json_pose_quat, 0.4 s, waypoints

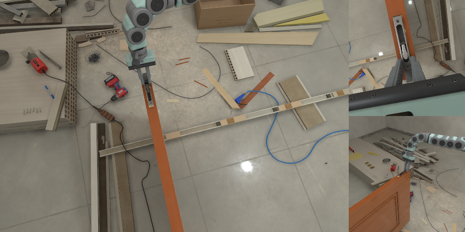R 780 -180 864, 17 30 -94, 87 -49 0, 20. Base. Camera 973 215 1797, -18 -19 -96, -74 67 1
{"arm": {"position": [0.780, -0.180, 0.864], "rotation": [0.088, -0.849, -0.498, -0.152], "gripper": 0.020}, "base": [0.000, 0.000, 0.000]}

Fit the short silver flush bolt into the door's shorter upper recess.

{"arm": {"position": [0.784, -0.175, 0.864], "rotation": [0.088, -0.849, -0.499, -0.153], "gripper": 0.000}}
